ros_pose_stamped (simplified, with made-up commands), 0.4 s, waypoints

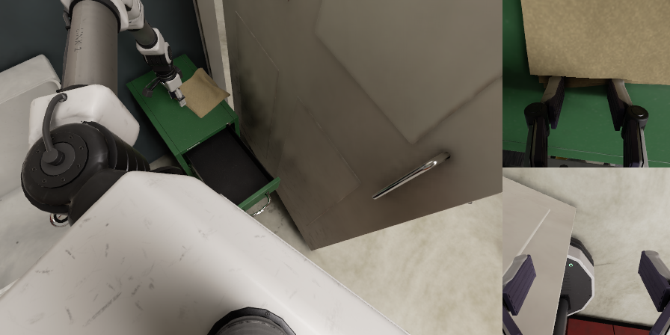R 563 -248 763, 0 0 -100, 0 -100 0, 96. L 421 628 637, 0 0 -100, -12 -99 0, 43. Camera 102 36 1421, 30 23 -93, 60 -80 0
right_pose: {position: {x: 0.5635, y: -0.2475, z: 0.7631}, orientation: {x: 1.000, y: 0.000, z: -0.001, w: 0.001}}
right_gripper: {position: 0.0960}
left_pose: {position: {x: 0.4215, y: 0.6278, z: 0.6371}, orientation: {x: -0.998, y: 0.059, z: 0.000, w: 0.001}}
left_gripper: {position: 0.0433}

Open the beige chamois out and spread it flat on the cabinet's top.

right_pose: {position: {x: 0.5633, y: -0.2475, z: 0.7632}, orientation: {x: 1.000, y: 0.000, z: 0.000, w: 0.001}}
left_pose: {position: {x: 0.4707, y: 0.6245, z: 0.6366}, orientation: {x: -0.995, y: 0.096, z: -0.002, w: -0.003}}
left_gripper: {position: 0.0432}
